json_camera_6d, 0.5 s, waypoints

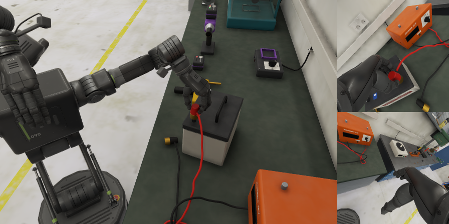R -325 -13 653, 1 74 68, 53 57 -63, 96, tips 15 -12 123, 21 106 124, 4 106 125, -13 107 122, -28 104 102. L 93 -13 913, -1 77 64, -90 -29 33, 23, tips 16 -28 124, 21 -67 126, 3 -65 126, -12 -58 122, -27 -60 109. Camera 1731, -1 -74 -68
{"right": {"position": [-0.325, -0.013, 0.653], "rotation": [0.850, -0.365, 0.381, 0.527, 0.571, -0.629], "gripper": 0.096, "thumb": [0.015, -0.012, 0.123], "index": [0.021, 0.106, 0.124], "middle": [0.004, 0.106, 0.125], "ring": [-0.013, 0.107, 0.122], "little": [-0.028, 0.104, 0.102]}, "left": {"position": [0.093, -0.013, 0.913], "rotation": [-0.436, 0.572, -0.694, -0.900, -0.290, 0.326], "gripper": 0.023, "thumb": [0.016, -0.028, 0.124], "index": [0.021, -0.067, 0.126], "middle": [0.003, -0.065, 0.126], "ring": [-0.012, -0.058, 0.122], "little": [-0.027, -0.060, 0.109]}}

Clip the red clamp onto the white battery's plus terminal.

{"right": {"position": [-0.326, -0.013, 0.653], "rotation": [0.849, -0.365, 0.382, 0.529, 0.570, -0.629], "gripper": 0.096, "thumb": [0.015, -0.012, 0.123], "index": [0.021, 0.106, 0.124], "middle": [0.004, 0.106, 0.125], "ring": [-0.013, 0.107, 0.122], "little": [-0.028, 0.104, 0.102]}, "left": {"position": [0.095, -0.008, 0.922], "rotation": [-0.436, 0.571, -0.696, -0.900, -0.289, 0.326], "gripper": 0.009, "thumb": [0.018, -0.052, 0.116], "index": [0.020, -0.053, 0.122], "middle": [0.005, -0.056, 0.123], "ring": [-0.012, -0.059, 0.122], "little": [-0.027, -0.060, 0.109]}}
